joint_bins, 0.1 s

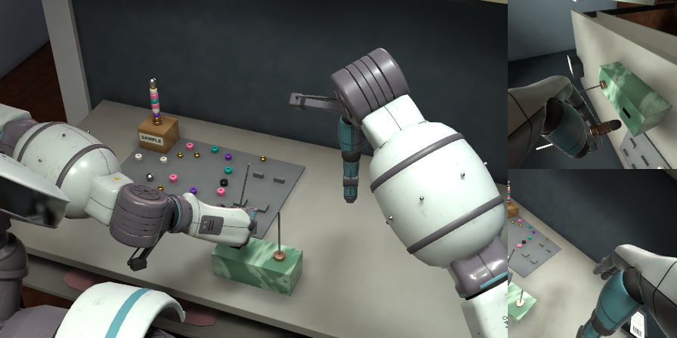R joints 97 78 -23 125 -99 98 -140, 589 -403 305, 0 0 -100, 100 0 0, 119, tips 21 -14 152, 30 130 154, 6 130 155. L joints 129 20 -97 132 22 -71 9, 617 -183 131, 89 2 -45, 3 99 12, 5, tips 21 -39 153, 24 -75 155, 9 -55 79. Torso joints 270. Base. Camera -406 -519 1071, 76 22 -61, 26 -96 -3

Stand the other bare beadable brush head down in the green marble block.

128 128 128 128 128 128 128 255 128 128 128 128 128 128 128 128 128 127 128 127 129 125 128 130 0 128 128 128 128 128 128 128 128 128 128 128 128 128
